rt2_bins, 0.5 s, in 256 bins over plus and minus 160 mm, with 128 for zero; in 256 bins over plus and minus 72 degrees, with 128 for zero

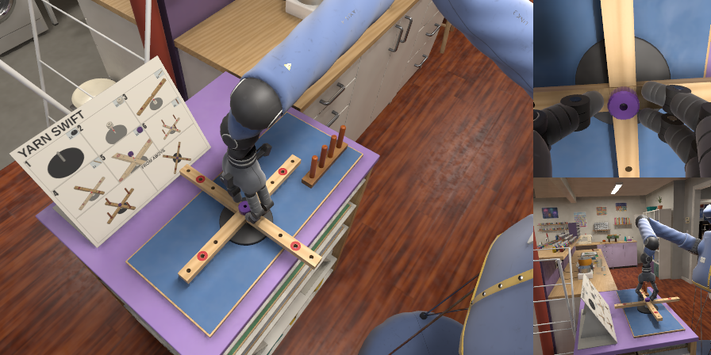R 722 119 93, 0 1 -100, -97 23 0, 37, tips 0 -31 176, 15 29 178, -15 29 178. Camera 408 523 908, 31 -50 -81, -85 -53 0

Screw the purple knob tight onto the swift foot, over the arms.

0 129 131 129 127 127 223 193 128 128 128 128 128 128 128 128 128
